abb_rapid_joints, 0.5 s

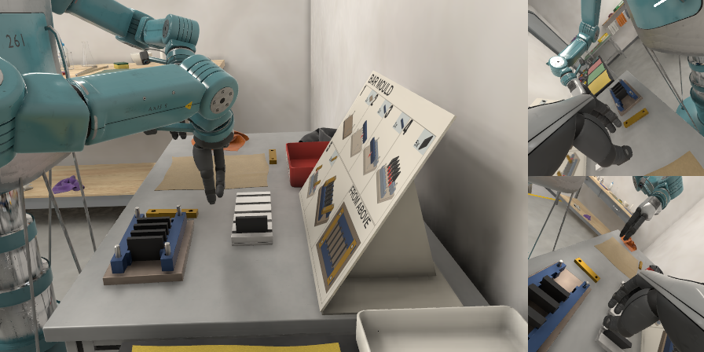R joints 52 35 -63 92 83 -63 -46, 435 -94 95, -1 0 -100, 2 100 0, 14, tips 15 32 124, 21 61 125, 4 61 125. L joints 50 56 -65 123 80 -58 -27, 345 135 151, 0 -1 -100, -10 100 -1, 36, tips 15 -21 124, 21 -72 125, 4 -73 125. Torso joints 373. Base. Camera 527 -821 383, 0 94 -34, 100 -1 -3
T_ROB_R: MoveAbsJ [51.9,35.2,-63.3,92.4,82.6,-63.0,-46.0], vmax, fine, tool0;
T_ROB_R: g_MoveTo 13.7;
T_ROB_R: Set_thumb [14.6,32.3,124.0];
T_ROB_R: Set_index [21.1,61.3,125.1];
T_ROB_R: Set_middle [4.1,60.8,125.2];
T_ROB_L: MoveAbsJ [50.3,55.6,-64.5,123.2,79.7,-58.2,-27.3], vmax, fine, tool0;
T_ROB_L: g_MoveTo 36.0;
T_ROB_L: Set_thumb [15.2,-21.3,124.3];
T_ROB_L: Set_index [21.1,-72.2,124.9];
T_ROB_L: Set_middle [4.0,-72.6,125.4];
Set_torso [372.6];
Set_base [0.0,0.0,0.0];

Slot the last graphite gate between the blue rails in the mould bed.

T_ROB_R: MoveAbsJ [55.5,25.4,-62.1,70.1,86.3,-64.4,-59.8], vmax, fine, tool0;
T_ROB_R: g_MoveTo 13.3;
T_ROB_R: Set_thumb [14.6,32.2,123.9];
T_ROB_L: g_MoveTo 36.1;
T_ROB_L: Set_thumb [15.3,-21.3,124.2];
T_ROB_L: Set_middle [4.1,-71.9,125.7];
